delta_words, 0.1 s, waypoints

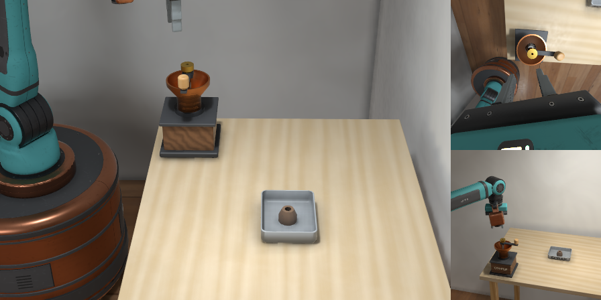R -123 635 1509, 0 100 0, 25 0 -97, 43. Camera 939, -1 54 84, 100 2 0

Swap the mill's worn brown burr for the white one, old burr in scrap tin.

done
